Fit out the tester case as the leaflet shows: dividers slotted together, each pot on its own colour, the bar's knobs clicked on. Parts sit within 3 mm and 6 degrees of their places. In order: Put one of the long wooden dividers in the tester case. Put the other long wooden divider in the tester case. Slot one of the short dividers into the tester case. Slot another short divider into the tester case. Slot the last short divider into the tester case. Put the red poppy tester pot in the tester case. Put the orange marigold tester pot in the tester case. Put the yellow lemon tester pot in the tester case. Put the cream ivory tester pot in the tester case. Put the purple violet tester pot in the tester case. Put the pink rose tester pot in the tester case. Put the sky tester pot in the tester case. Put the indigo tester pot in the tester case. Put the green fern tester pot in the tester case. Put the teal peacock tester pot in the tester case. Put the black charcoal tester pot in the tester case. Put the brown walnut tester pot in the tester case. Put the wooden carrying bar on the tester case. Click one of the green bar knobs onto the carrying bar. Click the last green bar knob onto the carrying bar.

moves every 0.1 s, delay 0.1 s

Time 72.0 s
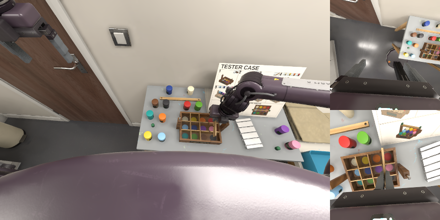C562 R564656316501599511599500488003e621551278 L417568324500600500600500501110e397493251 E500562

R496518496
R499514498500499500500
R500507499
hold
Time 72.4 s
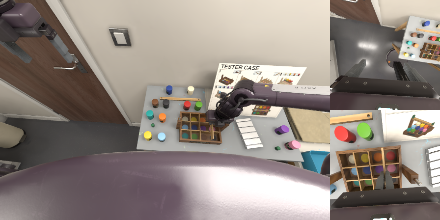C562 R562663315501599511600500494003e619554280 L417568324500600500600500501110e397493251 E500562

R500500499
hold
hold
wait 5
R501501499e499497503
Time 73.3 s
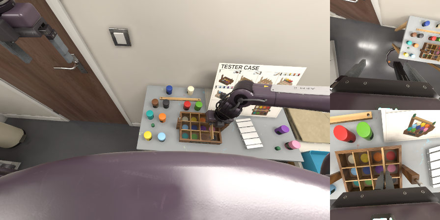C562 R562663315501599511600500494003e619554280 L417568324500600500600500501110e397493251 E500562

R501503499
R500505499
R500505498
R500505498
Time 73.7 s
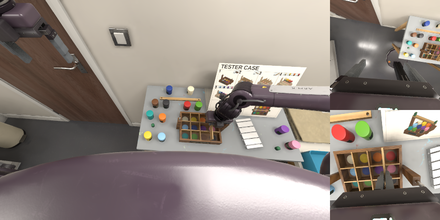C562 R563665315501599511600500493003e619554281 L417568324500600500600500501110e397493251 E500562

R501505499
R501504498
R500503497
R500503498499500500500
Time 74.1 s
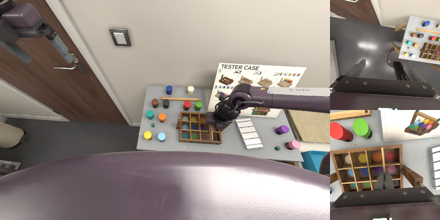C562 R563667315501599511600500494003e618555281 L417568324500600500600500501110e397493251 E500562

R500503499496500500500
R500503500494500500500
R500504500494500500500
R500504500496500501500
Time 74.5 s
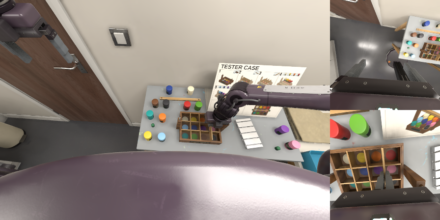C562 R563669315501600504600500493003e617556283 L417568324500600500600500501110e397493251 E500562

R500504500498500501500
R500505500498500500500
R500505500
R500505499
